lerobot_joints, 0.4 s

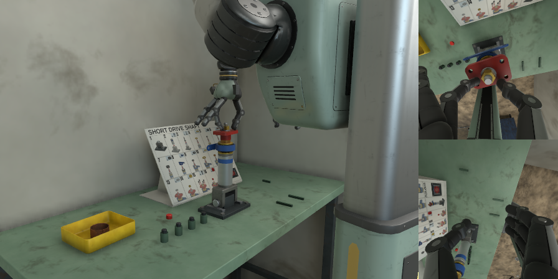R joints 133 53 -133 120 -72 17 -61, 457 -309 279, 0 0 -100, -85 -53 0, 63, tips 0 -41 144, 23 40 146, 0 40 146, -23 39 147. L joints 135 1 -127 110 -43 33 -76, 439 -10 295, -3 2 -100, -4 -100 -2, 30, tips 0 25 145, 23 -103 129, 0 -23 147, -23 -102 129. Torso joints 749. Base. Camera -437 635 423, 83 -54 -16, -55 -84 0
{"right_j1.pos": 132.5, "right_j2.pos": 53.1, "right_j3.pos": -133.0, "right_j4.pos": 120.0, "right_j5.pos": -71.8, "right_j6.pos": 17.0, "right_j7.pos": -61.4, "right_grip.pos": 50, "right_thumb_x.pos": 0.0, "right_thumb_y.pos": -41.2, "right_thumb_z.pos": 144.5, "right_index_x.pos": 23.0, "right_index_y.pos": 39.5, "right_index_z.pos": 146.3, "right_middle_x.pos": 0.0, "right_middle_y.pos": 39.5, "right_middle_z.pos": 146.4, "right_ring_x.pos": -23.0, "right_ring_y.pos": 39.4, "right_ring_z.pos": 146.6, "left_j1.pos": 135.1, "left_j2.pos": 1.0, "left_j3.pos": -127.4, "left_j4.pos": 110.0, "left_j5.pos": -42.6, "left_j6.pos": 33.3, "left_j7.pos": -75.6, "left_grip.pos": 24, "left_thumb_x.pos": 0.0, "left_thumb_y.pos": 24.8, "left_thumb_z.pos": 144.6, "left_index_x.pos": 23.0, "left_index_y.pos": -102.6, "left_index_z.pos": 128.9, "left_middle_x.pos": 0.0, "left_middle_y.pos": -22.7, "left_middle_z.pos": 147.1, "left_ring_x.pos": -23.0, "left_ring_y.pos": -102.5, "left_ring_z.pos": 129.2, "t1.pos": 749.3, "forward.pos": 0.0, "left.pos": 0.0, "turn_left.pos": 0.0}

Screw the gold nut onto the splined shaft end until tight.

{"right_j1.pos": 132.5, "right_j2.pos": 53.1, "right_j3.pos": -133.0, "right_j4.pos": 120.0, "right_j5.pos": -71.8, "right_j6.pos": 17.1, "right_j7.pos": -61.4, "right_grip.pos": 51, "right_thumb_x.pos": 0.0, "right_thumb_y.pos": -41.7, "right_thumb_z.pos": 144.5, "right_index_x.pos": 23.0, "right_index_y.pos": 39.9, "right_index_z.pos": 146.4, "right_middle_x.pos": 0.0, "right_middle_y.pos": 39.9, "right_middle_z.pos": 146.5, "right_ring_x.pos": -23.0, "right_ring_y.pos": 39.8, "right_ring_z.pos": 146.6, "left_j1.pos": 133.7, "left_j2.pos": 2.8, "left_j3.pos": -126.0, "left_j4.pos": 110.2, "left_j5.pos": -44.8, "left_j6.pos": 30.7, "left_j7.pos": -64.3, "left_grip.pos": 23, "left_thumb_x.pos": 0.0, "left_thumb_y.pos": 23.7, "left_thumb_z.pos": 145.3, "left_index_x.pos": 23.0, "left_index_y.pos": -102.3, "left_index_z.pos": 129.3, "left_middle_x.pos": 0.0, "left_middle_y.pos": -22.8, "left_middle_z.pos": 147.1, "left_ring_x.pos": -23.0, "left_ring_y.pos": -102.3, "left_ring_z.pos": 129.4, "t1.pos": 749.3, "forward.pos": 0.3, "left.pos": 0.0, "turn_left.pos": 0.0}
